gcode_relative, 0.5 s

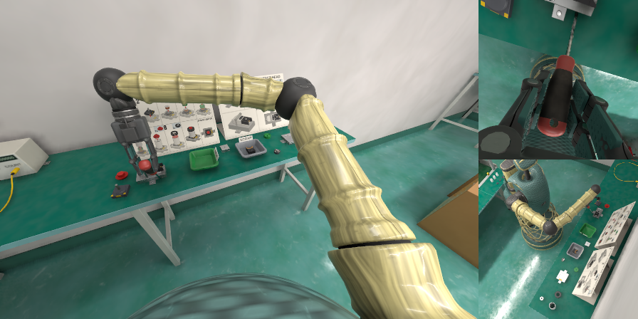R 536 245 147, -29 -9 -95, 29 -96 0, 31. Head -6 41. Camera 134 -9 497, 75 -8 -66, -10 -99 0

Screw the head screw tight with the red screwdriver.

G91 G1 X45.4 Y13.5 Z20.2 A3.0 B-10.7 C-0.3 S0.0
